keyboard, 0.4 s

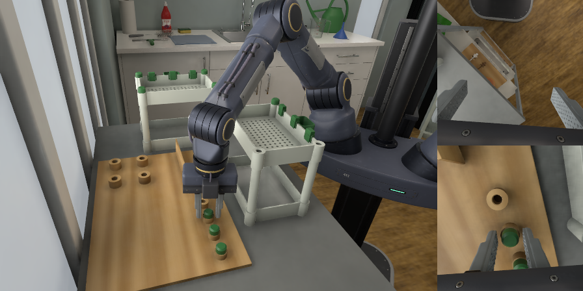R -4 471 485, 0 100 0, 100 0 6, 32. L 466 214 457, 0 100 0, 88 0 -48, 110. Base. Camera 506, 2 52 85, 100 -4 0

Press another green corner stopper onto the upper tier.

R> x32
